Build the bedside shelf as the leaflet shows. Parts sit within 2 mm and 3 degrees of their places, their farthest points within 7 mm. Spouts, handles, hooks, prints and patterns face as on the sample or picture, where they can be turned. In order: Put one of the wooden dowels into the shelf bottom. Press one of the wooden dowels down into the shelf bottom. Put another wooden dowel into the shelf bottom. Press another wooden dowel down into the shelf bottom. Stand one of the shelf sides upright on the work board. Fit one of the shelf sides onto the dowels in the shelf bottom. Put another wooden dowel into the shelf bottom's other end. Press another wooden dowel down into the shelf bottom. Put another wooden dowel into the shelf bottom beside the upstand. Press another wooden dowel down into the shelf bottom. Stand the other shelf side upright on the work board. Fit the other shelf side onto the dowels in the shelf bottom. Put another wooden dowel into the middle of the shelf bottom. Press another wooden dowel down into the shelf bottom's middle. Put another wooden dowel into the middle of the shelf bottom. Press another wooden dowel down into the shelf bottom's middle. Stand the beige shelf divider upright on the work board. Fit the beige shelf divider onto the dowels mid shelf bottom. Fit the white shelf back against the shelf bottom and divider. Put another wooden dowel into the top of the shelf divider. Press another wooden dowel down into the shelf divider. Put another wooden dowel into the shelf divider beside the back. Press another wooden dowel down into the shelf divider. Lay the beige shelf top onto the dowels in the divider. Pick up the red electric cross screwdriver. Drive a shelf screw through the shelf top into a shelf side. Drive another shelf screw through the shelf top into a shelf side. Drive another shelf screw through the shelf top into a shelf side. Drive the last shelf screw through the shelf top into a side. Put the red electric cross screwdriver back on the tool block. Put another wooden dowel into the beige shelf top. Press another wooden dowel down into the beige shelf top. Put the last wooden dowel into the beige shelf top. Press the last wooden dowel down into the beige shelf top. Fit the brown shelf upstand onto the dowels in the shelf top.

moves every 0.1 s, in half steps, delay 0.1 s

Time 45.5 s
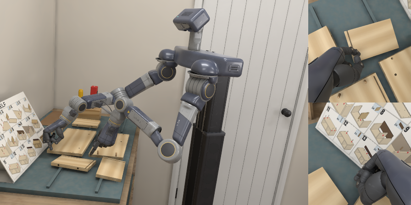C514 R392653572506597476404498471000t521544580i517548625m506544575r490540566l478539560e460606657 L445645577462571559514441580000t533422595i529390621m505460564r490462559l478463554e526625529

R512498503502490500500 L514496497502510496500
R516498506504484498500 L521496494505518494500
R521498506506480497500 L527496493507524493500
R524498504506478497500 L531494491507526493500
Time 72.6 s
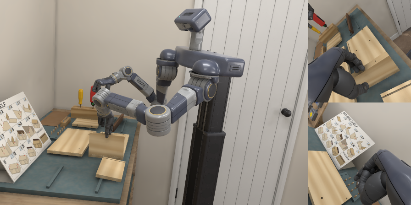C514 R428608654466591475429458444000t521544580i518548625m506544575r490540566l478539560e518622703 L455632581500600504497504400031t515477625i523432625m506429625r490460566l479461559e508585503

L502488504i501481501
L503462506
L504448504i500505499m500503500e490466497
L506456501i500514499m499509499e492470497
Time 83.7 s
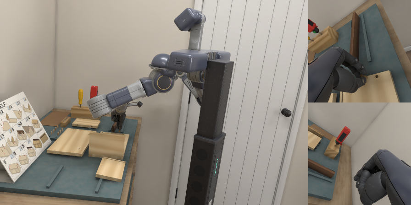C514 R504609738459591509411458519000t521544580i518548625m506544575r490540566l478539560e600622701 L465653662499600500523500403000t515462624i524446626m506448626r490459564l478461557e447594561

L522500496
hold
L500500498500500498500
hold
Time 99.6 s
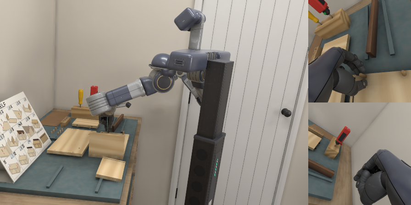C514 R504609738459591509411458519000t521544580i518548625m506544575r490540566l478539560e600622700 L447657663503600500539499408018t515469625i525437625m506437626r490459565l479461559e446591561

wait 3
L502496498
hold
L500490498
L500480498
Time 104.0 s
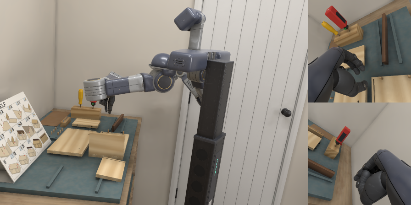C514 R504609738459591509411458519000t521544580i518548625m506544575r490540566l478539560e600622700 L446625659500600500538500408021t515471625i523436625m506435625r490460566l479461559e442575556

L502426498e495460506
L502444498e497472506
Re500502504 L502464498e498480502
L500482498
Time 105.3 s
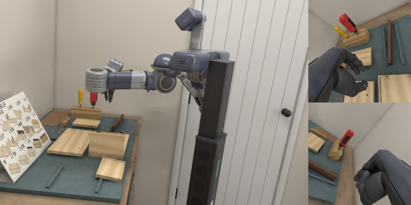C514 R500609733459591507410458515000t521544580i518548625m506544575r490540566l478539560e599622699 L446609651500600500543500410020t515471625i523436626m506435625r490460566l479461559e444564551

B471511556
B467512563
B464513569
B462514574
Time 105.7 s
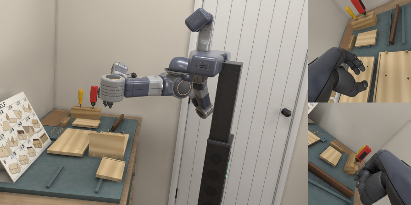C514 R489608710458591500409458499000t521544580i518548625m506544575r490540566l478539560e592622695 L450609619500600500558500419020t515471625i523436626m506435625r490460566l479461559e464564523

B461514576
B461514576
B462514574
B464514570
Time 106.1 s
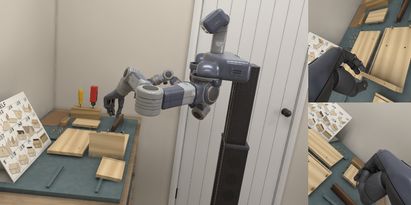C514 R481608678459591490412458478000t521544580i518548625m506544575r490540566l478539560e585622687 L464609581500600500575500434020t515471625i523436626m506435625r490460566l479461559e499564491

B467513564
B472511555
B477509546
B482507535
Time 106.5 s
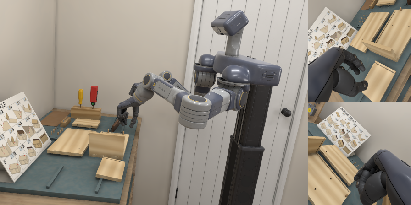C514 R480608651462591483418458462000t521544580i518548625m506544575r490540566l478539560e579622679 L481609552500600501586500449020t515471625i523436626m506435625r490460566l479461559e534564470

B488505524
B494502511
hold
hold
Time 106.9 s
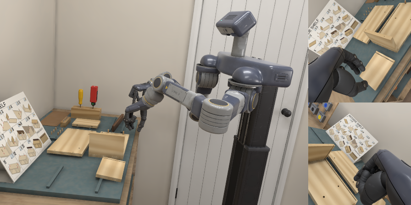C514 R481608643463591481420458457000t521544580i518548625m506544575r490540566l478539560e578622676 L488609544500600501589500454020t515471625i523436626m506435625r490460566l479461559e549564463

hold
hold
hold
hold
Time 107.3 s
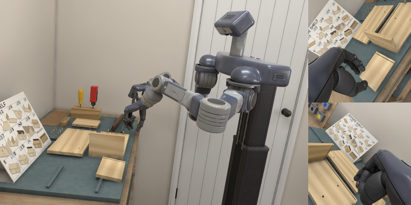C514 R480609643463591481420458457000t521544580i518548625m506544575r490540566l478539560e578622676 L487609545500600500589500454020t515471625i523436626m506435625r490460566l479461559e548564464

hold
hold
hold
Lt508497500i501492501m500498501
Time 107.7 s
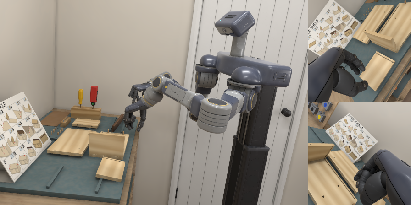C514 R480609643463591481420458457000t521544580i518548625m506544575r490540566l478539560e578622676 L487609545500600500589500454020t515471625i523436626m506435625r490460566l479461559e548564464

Lt533482495i502474501m500488503r500502508l500501503
Lt548464481i503441488m500454503r498484541l499499519
Lt543448465i502438478m499428488r493437553l490471543
Lt515444456i501449471m498429474r493403527l483427531
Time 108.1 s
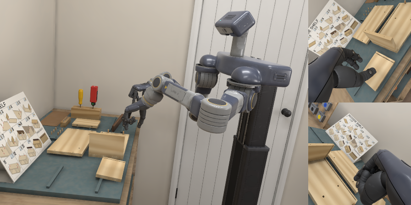C514 R480609643463591481420458457000t521544580i518548625m506544575r490540566l478539560e578622676 L487609545500600500589500454033t556448616i526394623m506406631r489458593l478462571e548564464

Lt491456464i500475480m498456474r494410491l483422508
Lt495480481m499483486l487448487
Lt496495496i498503504m500498498r500486490l498483489
Lt500511509i492528522m499531519r501510508l500499499
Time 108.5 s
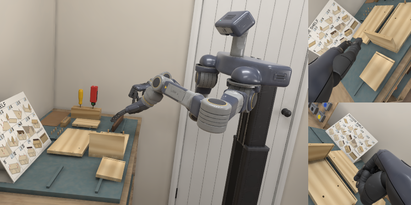C514 R480609643463591481420458457000t521544580i518548625m506544575r490540566l478539560e578622676 L487609545500600500589500454031t562399575i527358598m504348604r482358600l460383591e548564464

Lt490524514i490562530m499577516r503555521l503523512
Lt478537511i493582520m501599480r506592496l512565504
Lt466544498i498565506m503574451r507585456l516574475
Lt472534493l511551459
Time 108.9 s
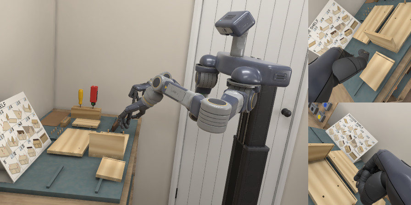C514 R480609643463591481420458457000t521544580i518548625m506544575r490540566l478539560e578622676 L487609545500600500589500454000t546427589i516428629m504441608r486433613l470428603e548564464

Lt482521495m501506479l506517466
Lt493507497i500504499l503502489
Lt498502498r500500495l502500495
Rt504503502i499508502m500500502 Lt498501497m500500499
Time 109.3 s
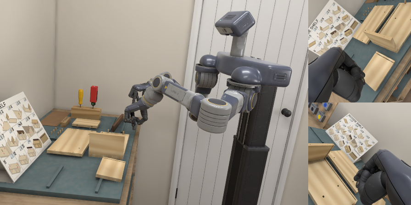C514 R480609643463591481420458457000t521544580i518548625m506544575r490540566l478539560e578622676 L487609545500600500589500454000t523455583i517450625m506457575r490460570l477462563e548564464

Rt517517508i498535504m499503521r500499510l500499502 Lt499501498
Rt528531507i501567495m497538549r498514539l499501519 Ll500500499
Rt530542500i505578477m497592537r494561552l490530543 Lt499500499
Rt520543488i508559472m499601508r493602521l480573531
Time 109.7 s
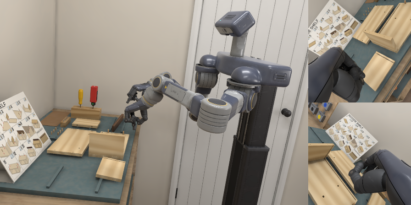C514 R480609643463591481420458457000t543565590i516596627m504559613r489543593l477537571e578622676 L487609545500600500589500454000t522456581i517452625m506456574r490460566l478461560e548564464

Rt508532484i509530479m501569483r494591491l484577508
Rt499518486l488551487
Rt495506494i503500500m501501498r500513489l498517489
Rt497495506i502491508m500465517r501490509l499500500
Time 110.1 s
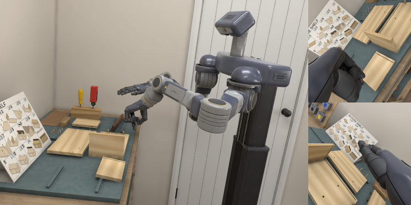C514 R480609643463591481420458457025t557603574i526640602m504647608r482643599l459616592e578622676 L487609545500600500589500454000t521456580i517452625m506456574r490460566l478461560e548564464

Rt494486515i502482514m501412506r504435522l505469514
Rt487480518i503478515m501399463r507398491l515429500
Rt481481514m501433442r507412449l518427470
Rt483488507i501490505m500477454l510453452
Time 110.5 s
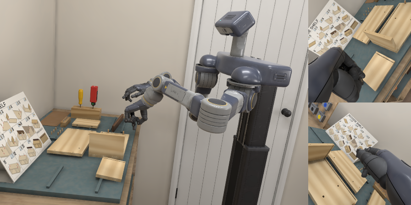C514 R480609643463591481420458457000t546588590i529620617m505547599r488558610l473565601e578622676 L487609545500600500589500454000t521456580i517452625m506456574r490460566l478461560e548564464

Rt490497499i500492504m500498484l505487465
Rt497497501m500500493l503500487
Rt500497502m500501495r500501495l501501495
R502490500t500497502l501501496 L502500498500498500500
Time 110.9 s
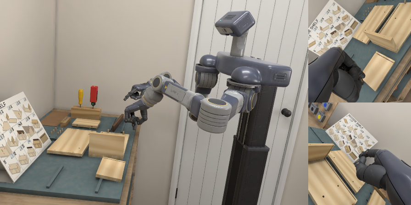C514 R480609643463591481420458457000t533581593i529610621m505540566r490537562l478537558e578622676 L487609545500600500589500454000t521456580i517452625m506456574r490460566l478461560e548564464

R502478500t500498500 L502502498500496500500
R500460496t499499500 L500508496502494502500
R499440494498502500500 L498512496504490502500
R500434480494506497500 L497518492504484502500
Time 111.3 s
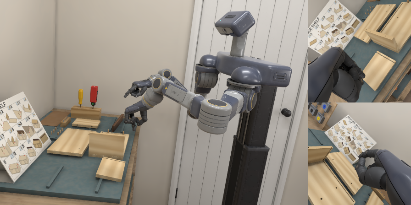C514 R480602643463591480420458457000t533578594i529609622m505540564r490537559l478538554e576619680 L487610544499600501591501458000t521456580i517452625m506456574r490460566l478461560e549565463

R504440462490510495500 L497524490506478503500
R508458442487516491500e453468525 L495528487506476503500
R512480425481522488500e451480511 L495528485506474503500
R515494415477524488500 L495530485506474503500
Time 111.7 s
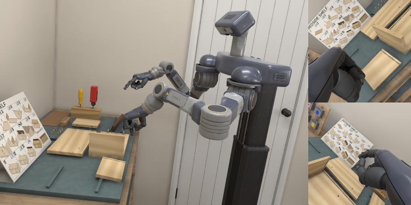C514 R481591633466591477414460469000t532578595i529609622m505540564r490537559l478538554e566611688 L485616542497600505596504473000t521456580i517452625m506456574r490460566l478461560e550569463

R517498411477526488500 L495528487508474503500
R517498411477528486500 L493528487508472503500e504526502
R515498411475528485500 L493530487506472503500
R515500411475528485500 L495530487506474503500
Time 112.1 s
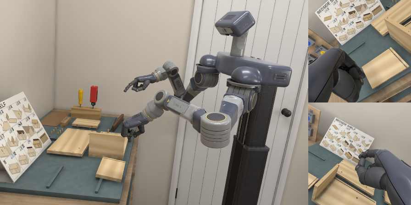C514 R484591614470590468406466493000t532578595i529609622m505540564r490537559l478538554e551609685 L483622540494599510600507494000t521456580i517452625m506456574r490460566l478461560e551575463

R517500409477526486500e391480443 L495530487506474503500
R517500409477526486500e395476429 L495530485506474503500
R517500409475528487500e402478412 L495530487506474503500
R517502411475526487500 L495530487506474505500
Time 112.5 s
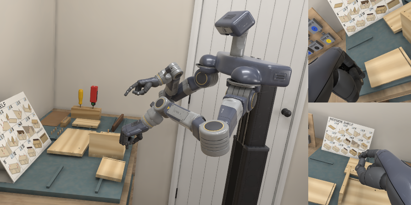C514 R487591594472586458404477518000t532578595i529609622m505540564r490537559l478538554e528605672 L482629537490599513599508514000t521456580i517452625m506456574r490460566l478461560e552583465

R517504415477524486500 L495530489506474505500
R515520427481522488500 L495530487506472503500
R514542443487516491500e493518447 L495528489506472503500
R509568467490510495500e525536490 L495528491506474503500
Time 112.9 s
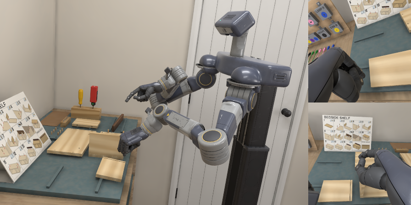C514 R490595576471582450408490537000t532578595i529609622m505540564r490537559l478538554e515604651 L480636534485598515593509534000t521456580i517452625m506456574r490460566l478461560e553591468

R505588486494506497500e552550523 L495528491506474503500e501526514
R502600498e568552541 L495530491506474503500e503526514
R502606502e572546547 L495530491506474503500e502528516
R504608502e568536545 L495530489506474503500e502530518
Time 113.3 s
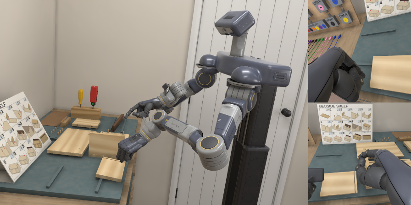C514 R491614573471581449409493541000t532578595i529609622m505540564r490537559l478538554e524613654 L478643532480597516585509552000t521456580i517452625m506456574r490460566l478461560e554597471

R504608500e560526540 L495528487506474503500e502528518
R504608498e549516535 L495528487506474503500e502526518
R504610500e535508528 L495528489506476503500e500524520
R502602502e524504521 L495524493506480503500
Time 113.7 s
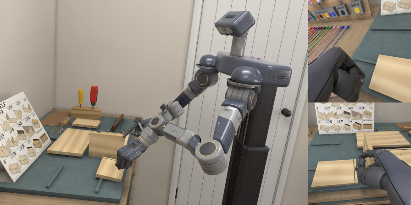C514 R491638573471581449409493541000t532578595i529609622m505540564r490537559l478538554e537619663 L477649529475596516573507568000t521456580i517452625m506456574r490460566l478461560e555604475

R502588502e517504512 L497518494504482502500
R504564500 L498510496502488502500
R504540500 L500506498502492502500
R502518502
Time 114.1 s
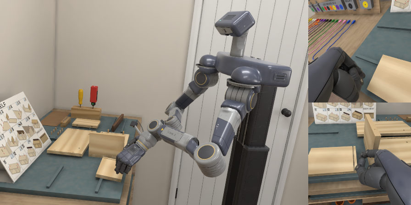C514 R491656573471581449409493541000t532578595i529609622m505540564r490537559l478538554e542621665 L475653528472595516564506576000t521456580i517452625m506456574r490460566l478461560e555607478

R502506502
L502500500
hold
hold
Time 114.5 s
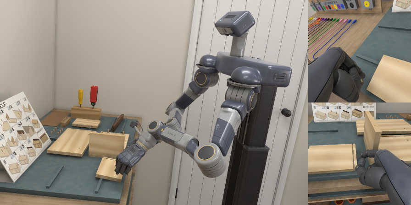C514 R491657573471581449409493541000t532578595i529609622m505540564r490537559l478538554e542621666 L475653528471594516563506577000t521456580i517452625m506456574r490460566l478461560e555608478

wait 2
R500498502
L502498502
hold
R502498500
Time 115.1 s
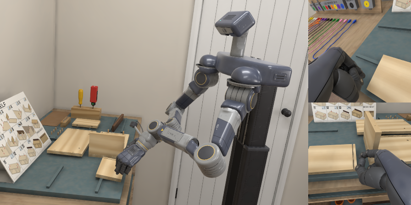C514 R491657573471581449409493541000t532578595i529609622m505540564r490537559l478538554e542621666 L475653528471595516563506577000t521456580i517452625m506456574r490460566l478461560e555608478

hold
R504502500 L502502500
R504514500 L504514498
R504526500 L504526498
R504534500 L504534500
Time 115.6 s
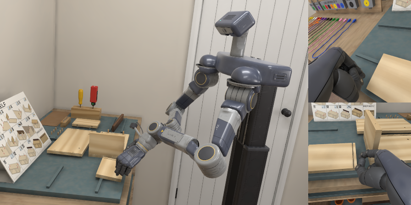C514 R491659573471581449409493541000t532578595i529609622m505540564r490537559l478538554e542621666 L475655528471595516563506577000t521456580i517452625m506456574r490460566l478461560e556608478

R504536500500498502500 L504536502e503508506
R504530500 L504530502
R502520498 L504520504
R501508490 L503508510
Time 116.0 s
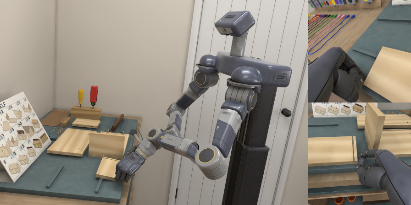C514 R492666573471580448409492540000t532578595i529609622m505540564r490537559l478538554e543621665 L476663528471595516563506577000t521456580i517452625m506456574r490460566l478461560e557610480

R502500484 L502500516
R501500486i500501499 L500498516
R503500488 L503498512
R503498492 L503500510i501504499
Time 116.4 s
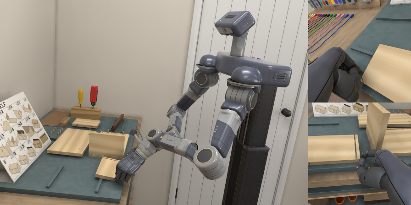C514 R491667570470581449409492541000t532578595i527613620m505540564r490537559l478538554e544623663 L476663530471595515563507577000t521456580i516448626m506456574r490460566l478461560e556612481

Ri502496501
Ri503496502 Li501506498
hold
R505496494i504496502 L503498506i501507498
R505490494i504493503 L503492506i501506498
